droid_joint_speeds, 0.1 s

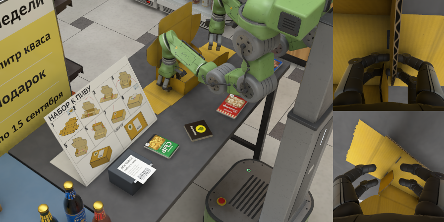R joints -6 -21 63 77 116 153 -3, 455 -158 97, 6 1 -100, -57 82 -3, 46, tips 19 -31 130, 18 31 130, -18 30 130, -18 -31 130. L joints -11 -12 63 45 40 -118 -40, 497 116 -3, 1 0 -100, 1 100 0, 0, tips 19 10 127, 18 -3 127, -18 -16 127, -18 1 127. Torso joints 707. Base. Camera -436 1265 1298, 45 -55 -70, -77 -64 0

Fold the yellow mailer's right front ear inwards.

[0.16, -0.38, 0.40, -0.15, 0.11, -0.11, -1.23, 0.63, 0.000, 0.000, 0.000, 0.000, 0.000, 0.000, 0.000, 0.000, 0.000, 0.000, 0.000, 0.000, 0.00, 0.00, 0.00, 0.00, 0.00, 0.00, 0.00, 1.00, 0.000, 0.000, 0.000, 0.000, 0.000, 0.000, 0.000, 0.000, 0.000, 0.000, 0.000, 0.000, 0.000, 0.000, 0.000, 0.00]
